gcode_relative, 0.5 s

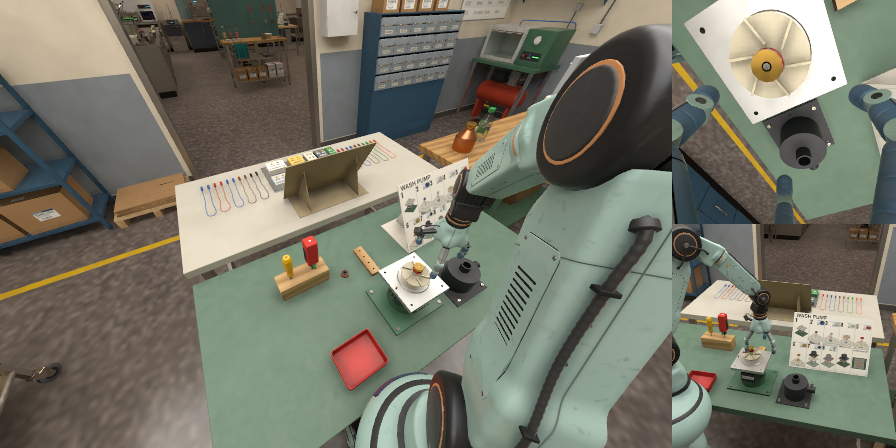R 326 -229 240, 0 0 -100, 71 -70 0, 124, tips 0 -70 147, 61 35 147, -60 35 147. Base. Camera 45 185 790, 66 -22 -72, -31 -95 0

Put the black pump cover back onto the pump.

G91 G1 X0.2 Y-98.6 Z-7.9 A0.2 B0.2 C50.0 S137.9
M100 (thumb) 0.0 -1.3 -0.4
